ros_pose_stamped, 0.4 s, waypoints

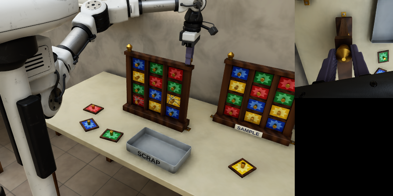R 817 -174 335, 0 0 -100, -98 -19 0, 26. Base. Camera -96 -553 697, 74 46 -49, 54 -84 2
pose: {position: {x: 0.8174, y: -0.1741, z: 0.3346}, orientation: {x: -0.770, y: 0.638, z: 0.000, w: 0.000}}
gripper: {position: 0.0257}
base: {forward: 0.0000, left: 0.0000, turn_left: 0.000}

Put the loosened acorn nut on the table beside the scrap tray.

pose: {position: {x: 0.8169, y: -0.1752, z: 0.3376}, orientation: {x: -0.851, y: 0.525, z: 0.000, w: 0.001}}
gripper: {position: 0.0000}
base: {forward: 0.0000, left: 0.0001, turn_left: 0.000}
